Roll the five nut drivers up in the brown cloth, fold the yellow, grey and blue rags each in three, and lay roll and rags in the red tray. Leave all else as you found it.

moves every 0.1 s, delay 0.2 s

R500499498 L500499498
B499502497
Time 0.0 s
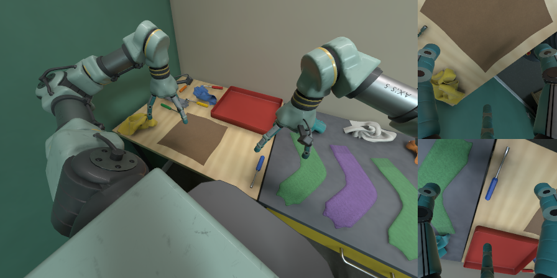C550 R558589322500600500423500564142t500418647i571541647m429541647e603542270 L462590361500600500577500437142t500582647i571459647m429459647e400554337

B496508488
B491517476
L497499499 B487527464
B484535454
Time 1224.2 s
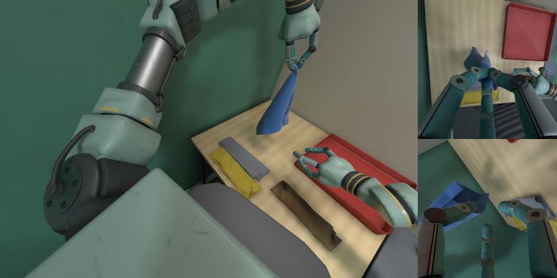C550 R591607319476550583426546451039t500472647i524514647m476514647e638570209 L576547369540591503586463465000t500507648i507498649m492495649e486512348

hold
hold
hold
hold
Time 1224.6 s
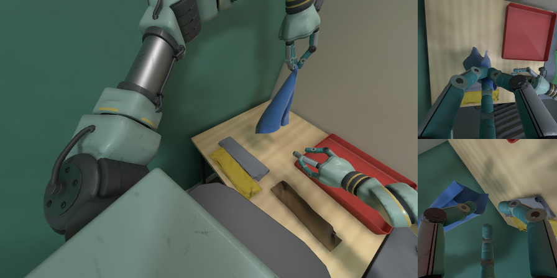C550 R591607319476550583426546451039t500472647i524514647m476514647e638570209 L576547369540591503586463465000t500507648i507498649m492495649e486512348

hold
hold
hold
R498497500500499500500 L498499498500502500500
R497496501500498500500 L497499497500505500500
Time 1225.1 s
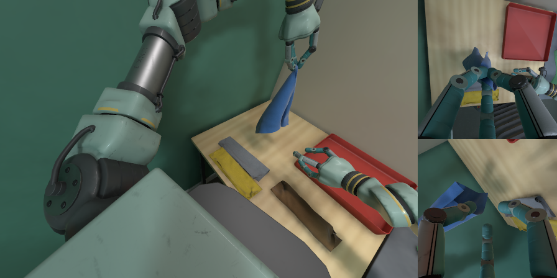C550 R591607319476550583426546451039t500472647i524514647m476514647e638570209 L576547369540591503586463465000t500507648i507498649m492495649e486512348

R497495502500496500500 L497499496501508500500
R497495502500496500500 L496498495501510500500
R496494503500495500500 L496498494502512500500
R496495503500495500500e502485508 L495498494501513500500
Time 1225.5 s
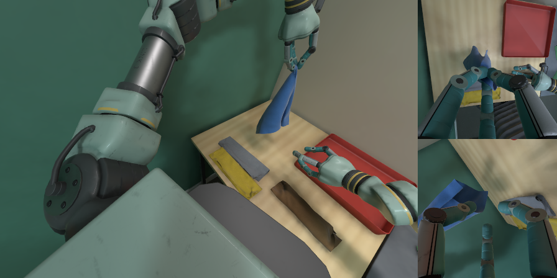C550 R591606320474550583427546449039t500472647i524514647m476514647e639569209 L575547368540591501584463459000t500507648i507498649m492495649e486512348

R496494503501495500500 L495499494501513500500
R496494503500495501500 L495499494501513500500
R495494503500495501500 L495499494502513500500
R496493503500495501500 L495498494502513500500
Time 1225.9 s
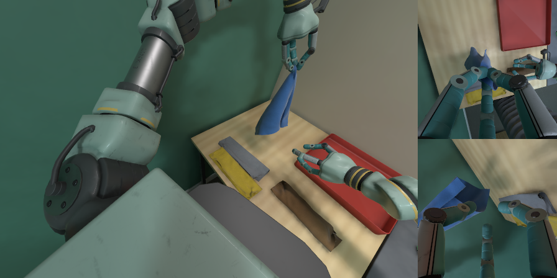C550 R589605321469549581430546445039t500472647i524514647m476514647e639564211 L574547366540592496576464446000t500507648i507498649m492495649e485512348

R495494502500495500500 L495499494502512500500
R496494503500495500500 L496499494501512500500
R495494503500495500500 L496499494501513500500
R495494503500495501500 L496499494501513500500
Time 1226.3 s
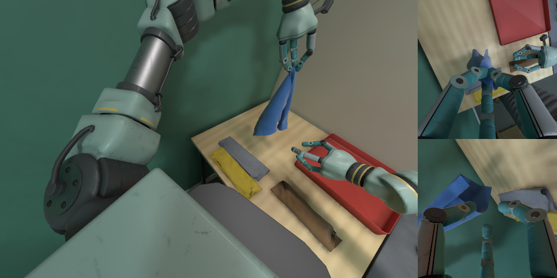C550 R588603322463549579433545441039t500472647i524514647m476514647e640559213 L573547364539592492567466434000t500507648i507498649m492495649e485512348

R495494503500495501500 L495499494502513500500
R496494503501495501500 L495498494502513500500
R496494503501495500500e498484511 L495498494502513500500e506500499
R495494503500495500500e498493509 L496498494501512500500e507501499
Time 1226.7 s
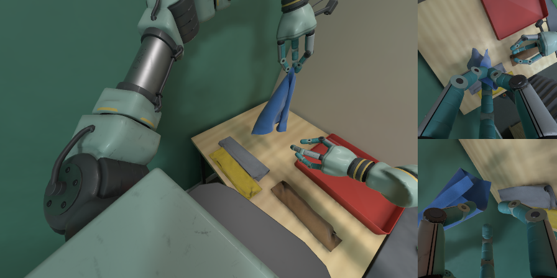C550 R587601324458549576437544436039t500472647i524514647m476514647e639553217 L572547363537592487555467423000t500507648i507498649m492495649e485513348

R494495503500495500500e499504506 L496499494501512500500e506501499
R494494503500495501500e499511505 L496499494501513500500
R494494502500495501500e499517503 L496499494502513500500
R494494502500495501500 L496499494502513500500
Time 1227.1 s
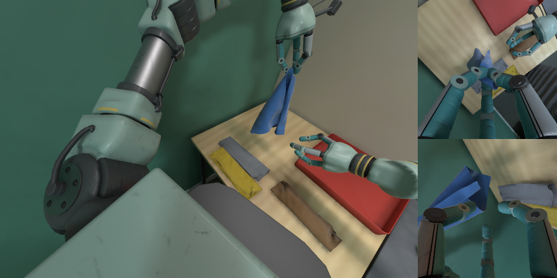C550 R586599325453548574441545433039t500472647i524514647m476514647e639548219 L570547361535592483542468415000t500507648i507498649m492495649e486512348

R495494502501495500500 L496498494501511500500
R496495502501496500500 L496499494501510500500
R496495502500497500500 L497499495501509500500
R497496501500497500500 L497499496501507500500
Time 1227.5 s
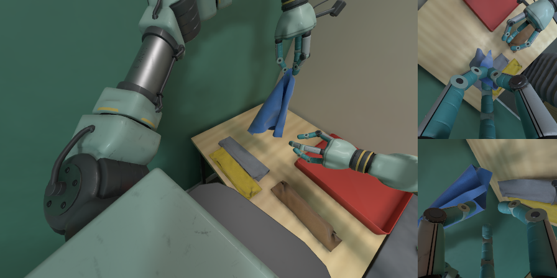C550 R584598326448548571445544429039t500472647i524514647m476514647e639553220 L569547359532592479529470409000t500507648i507498649m492495649e486512348

R497497500
hold
hold
hold
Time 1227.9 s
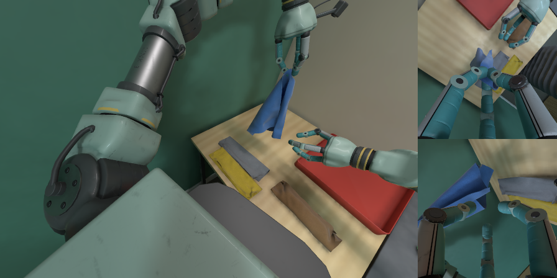C550 R584597327446547569447544428039t500472647i524514647m476514647e638555221 L569547358530593478522471407000t500507648i507498649m492495649e487512347

hold
hold
hold
hold
hold
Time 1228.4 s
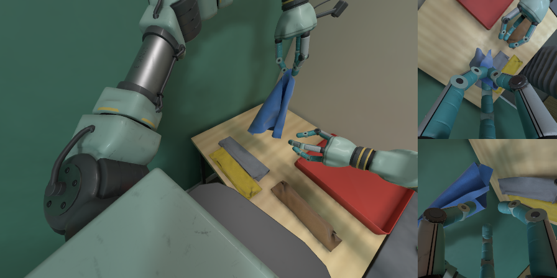C550 R584597327446547569447544428039t500472647i524514647m476514647e638555221 L569547358530593478522471407000t500507648i507498649m492495649e487512347

hold
hold
hold
hold
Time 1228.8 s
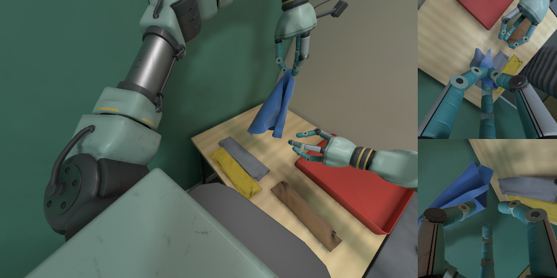C550 R584597327446547569447544428039t500472647i524514647m476514647e638555221 L569547358530593478522471407000t500507648i507498649m492495649e487512347

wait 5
R499500502500499501500t500498500i502501500m498501500
R500502504500497501500
R501504508501495501500
R501505510502493501500
R501506513502491502500
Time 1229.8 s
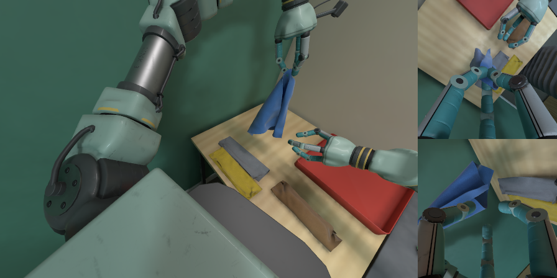C550 R584597328444547568447544427042t500471647i525514647m475515647e638557221 L569547358530593478522471407000t500507648i507498649m492495649e487512347

R501507514502490502500
R501508515502490502500
R501508515502490502500
R500507514502491502500
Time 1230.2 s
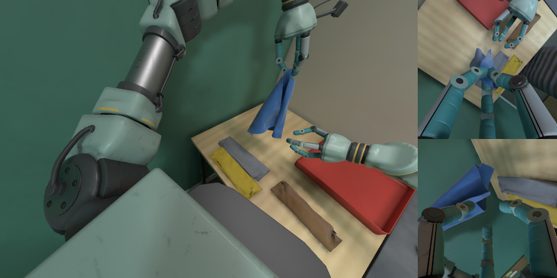C550 R584600332437545563454544423043t500470647i526515647m474515647e635565226 L569547358530593478522471407000t500507648i507498649m492495649e487512347

R499506513502492502500
R496505511502494501500
R494505509
R492504507
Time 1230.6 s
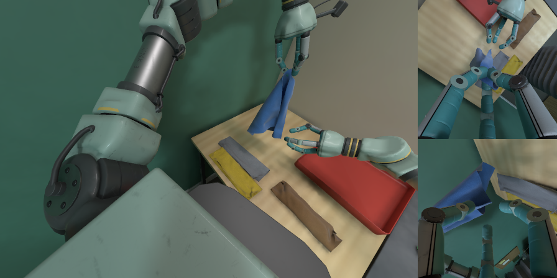C550 R585603337428541556462545419043t500470647i526515647m474515647e631571234 L569547358530593478522471407000t500507648i507498649m492495649e487512347

R492504505500500500500
R491504505
R491504505
R491503505
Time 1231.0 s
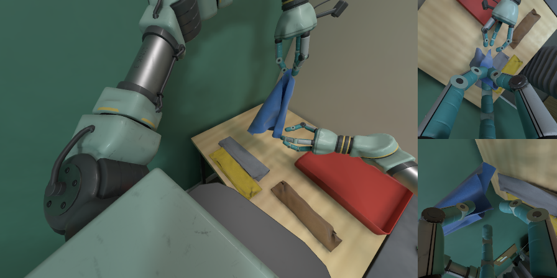C550 R582605340426540554465546418043t500470647i526515647m474515647e629573238 L569547358530593478522471407000t500507648i507498649m492495649e487512347

R491503505
R492502504
R494502503
hold
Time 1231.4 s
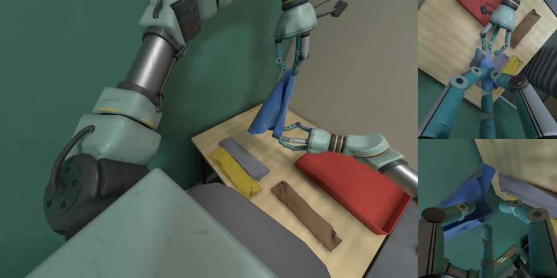C550 R579607343426540554465545418043t500470647i526515647m474515647e627574240 L569547358530593478522471407000t500507648i507498649m492495649e487512347

hold
hold
hold
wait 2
R499498498
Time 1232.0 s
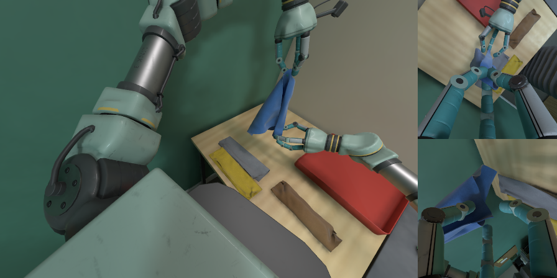C550 R578608344426541554465545418043t500470647i526515647m474515647e626575242 L569547358530593478522471407000t500507648i507498649m492495649e487512347

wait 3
R499498499t500505500i495497500m505497500
hold
R498498499t500505500i495497500m505497500
Rt500505500i494497500m505497500
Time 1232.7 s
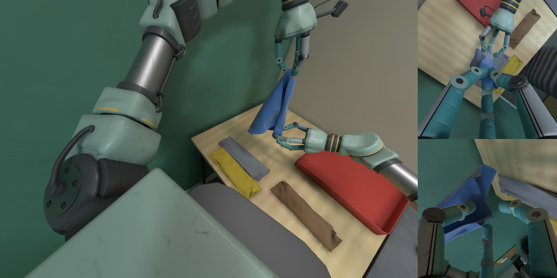C550 R578608344426541554465545418039t500473647i524514647m476514647e626575241 L569547358530593478522471407000t500507648i507498649m492495649e487512347

Rt500505500i495497500m505497500
Rt500505500i494497500m505497500
Rt500505500i494497499m505497499
Rt500505500i494497499m505497499
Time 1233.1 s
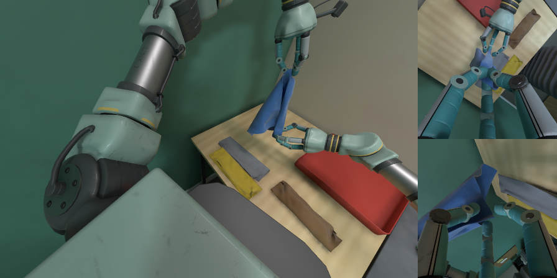C550 R578608344426541554465546418025t500479647i518510647m482511647e626575241 L569547358530593478522471407000t500507648i507498649m492495649e487512347

Rt500505500i495497500m505497500
Rt500505500i496497500
Rt500505500i496497500m504498500
Rt500505500i495497500m505497500
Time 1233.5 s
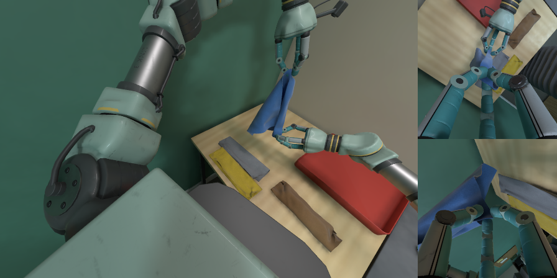C550 R578608344426541554465545418013t500485647i511507647m487507647e626575241 L569547358530593478522471407000t500507648i507498649m492495649e487512347

Rt500505500i495497500m505497500
Rt500505500i495497500m505497500
Rt500505500i494497499m506497499
Rt500506500i493496499m507496499
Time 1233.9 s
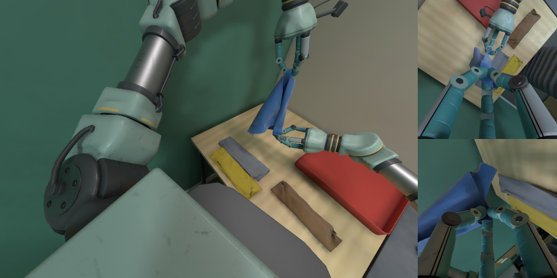C550 R578608344426541554465545418003t500490647i508504648m491505648e626575241 L569547358530593478522471407000t500507648i507498649m492495649e487512347

Rt500507499i492496498m504498498
Rt500504498i494497497m506497497
Rt500509495i488494493m513493493
Rt500511494i484491490m518491490
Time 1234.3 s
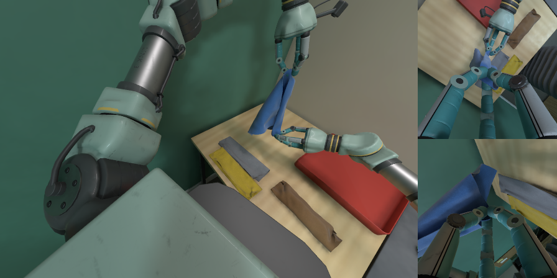C550 R578608344426541554465545418001t500493649i506503650m490505650e626575241 L569547358530593478522471407000t500507648i507498649m492495649e487512347

Rt500514493i482490488m520489488
hold
hold
hold
R499498499
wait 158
R500497498500500499500 L499500499501501500500
R501495497500501498500 L499500501501501499500
R503492496499501496500 L498501503502502499500
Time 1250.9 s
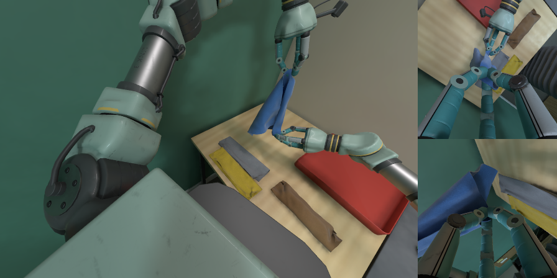C550 R578607344426541554465545418000t500494648i506503649m490505649e626575242 L569547358530593478522471407000t500507648i507498649m492495649e487512347

R505490495499502495500 L498501505503502498500
R507487494499502494500 L497501506504502498500
R508486493499503493500 L497502508504502498500
R508484493499503492500 L497502509504502498500
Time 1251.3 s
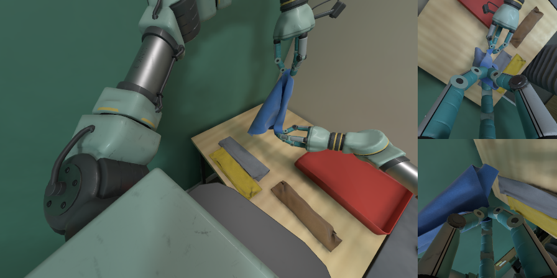C550 R579605343429544555466546418000t500494648i506503649m490505649e628571241 L568548360531593480519473406000t500507648i507498649m492495649e486512347

R509483493498503491500 L497503510504503498500
R510483493498503491500 L498504511505503497500
R510483494498504491500 L498504511505503497500
R511483495498504491500 L499505512506502497500
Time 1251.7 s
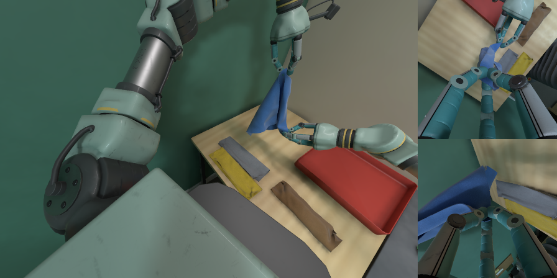C550 R583600341436552557467548419000t500494648i506503649m490505649e631564238 L568549364533593483515477404000t500507648i507498649m492495649e484513348

R511483495497504490500 L499505512506502497500
R511483497497504490500 L500507513506502497500
R511483498497504490500 L501507514506502497500
R512483499497504491500 L502508514506501497500
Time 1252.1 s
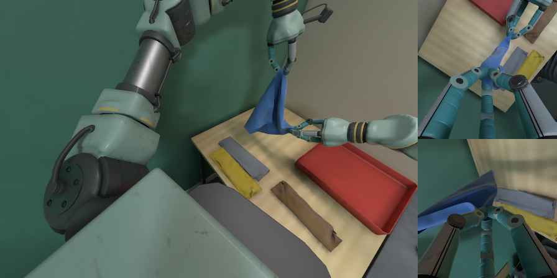C550 R587595339446561558469550419000t500494648i506503649m490505649e633553236 L568551369536593489512483402000t500507648i507498649m492495649e483514349

R512483499497504491500 L502508514507501496500
R512484500497505491500 L503509514507501496500
R512484500497505490500 L503509515507501496500
R512484500497505490500 L503509515507500497500
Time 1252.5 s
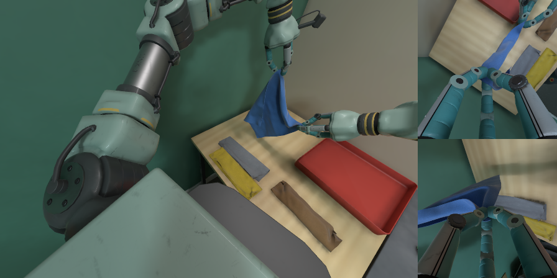C550 R592590339456568558470550419000t500494648i506503649m490505649e633543236 L569555374540592495509491401000t500507648i507498649m492495649e482517350

R512484500497504490500 L502508515507500496500
R512484501497504491500 L503508514507500496500
R513486502497504491500 L504509514507501496500
R512487504497504492500 L506509513507501497500
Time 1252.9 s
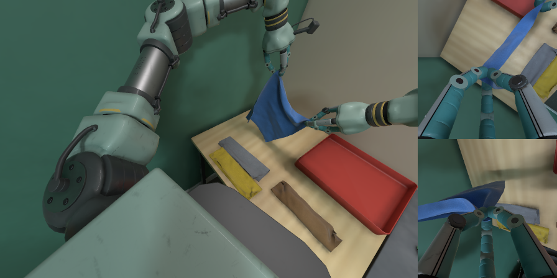C550 R597585340468575558472551419000t500494648i506503649m490505649e631533237 L570558381544590503509499400000t500507648i507498649m492495649e481520352

R512489505497505492500 L508509513507500497500
R512489506497505493500 L509508512507499496500
R513490507498504493500 L510508511507499496500
R512491508498504493500 L510508511507500496500
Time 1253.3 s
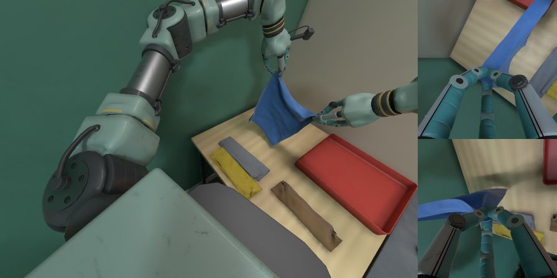C550 R602581342479580557473551418000t500494648i506503649m490505649e629526239 L573562386547588510508507401000t500507648i507498649m492495649e480523353

R512492508498504493500 L510508511506500497500
R512493509498504494500 L511508510506499497500
R513493509498504494500 L511508510507499496500
R512493509498504494500 L511509510507499496500
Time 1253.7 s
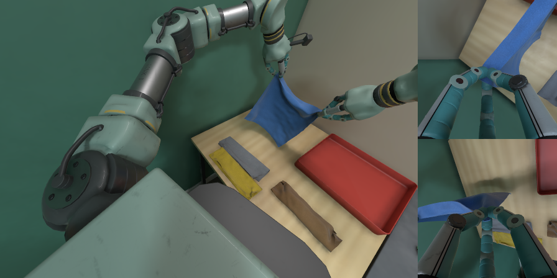C550 R607578345489583555473551418000t500494648i506503649m490505649e625522242 L576565391551585517509514401000t500507648i507498649m492495649e482526354

R512493509497504494500 L511509511507499496500
R511493509497504494500 L511507510506499497500
R512493509498504494500 L511508510507499497500
R511493508498504494500 L510507509506500497500
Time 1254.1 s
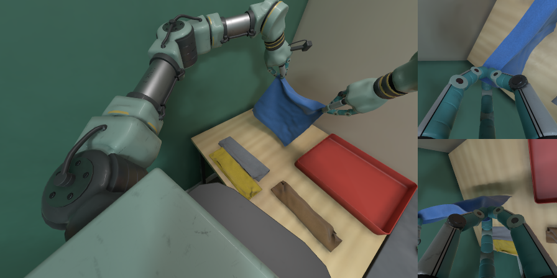C551 R612576349497585553472550418000t500494648i506503649m490505649e621519247 L581569396554580524511522403000t500507648i507498649m492495649e483529354

R510494506498504495500 L509507508506500497500
R508494505499503495500 L507505507505500497500
R507495504499502496500 L506503505504499498500
R505496503499502497500 L505502504503499498500
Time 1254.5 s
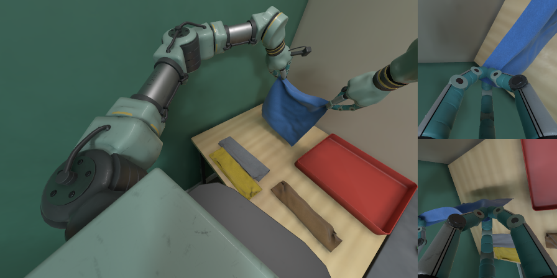C551 R616574352505586550472549418000t500494648i506503649m490505649e617517251 L585572400557577530512528405000t500507648i507498649m492495649e486533354

R504497502 L504502502
R502498500500501499500
L500499499501500500500
hold
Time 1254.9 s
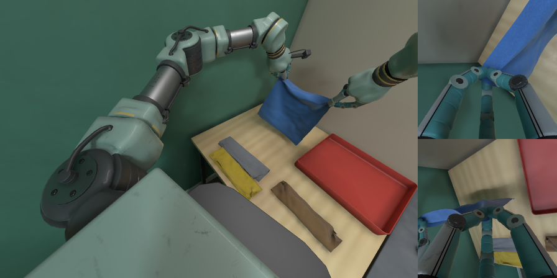C551 R619573354509587549472550418000t500494648i506503649m490505649e614516254 L587573402558574533514531406000t500507648i507498649m492495649e487534354

hold
hold
hold
hold
